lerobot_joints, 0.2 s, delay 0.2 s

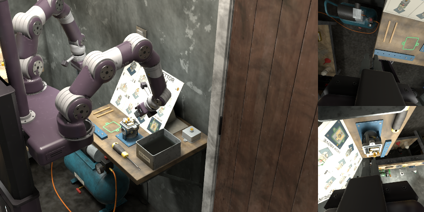R joints 2 45 23 95 68 48 21, 437 -53 164, -4 68 -73, -100 -8 -2, 5. L joints 26 15 48 90 0 26 -27, 380 342 179, 1 0 -100, -1 -100 0, 12. Torso joints 863. Base. Camera -500 -1341 1255, 53 64 -55, 77 -63 0
{"right_j1.pos": 2.5, "right_j2.pos": 44.7, "right_j3.pos": 23.3, "right_j4.pos": 95.0, "right_j5.pos": 67.7, "right_j6.pos": 47.5, "right_j7.pos": 21.2, "right_grip.pos": 6, "left_j1.pos": 25.8, "left_j2.pos": 14.9, "left_j3.pos": 48.3, "left_j4.pos": 90.2, "left_j5.pos": 0.3, "left_j6.pos": 25.9, "left_j7.pos": -26.5, "left_grip.pos": 13, "t1.pos": 863.1, "forward.pos": 0.0, "left.pos": 0.0, "turn_left.pos": 0.0}

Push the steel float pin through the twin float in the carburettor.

{"right_j1.pos": 4.3, "right_j2.pos": 51.5, "right_j3.pos": 25.8, "right_j4.pos": 89.9, "right_j5.pos": 74.5, "right_j6.pos": 47.3, "right_j7.pos": 16.9, "right_grip.pos": 1, "left_j1.pos": 25.8, "left_j2.pos": 14.9, "left_j3.pos": 48.4, "left_j4.pos": 90.2, "left_j5.pos": 0.3, "left_j6.pos": 25.9, "left_j7.pos": -26.5, "left_grip.pos": 13, "t1.pos": 863.1, "forward.pos": 0.0, "left.pos": 0.0, "turn_left.pos": 0.0}
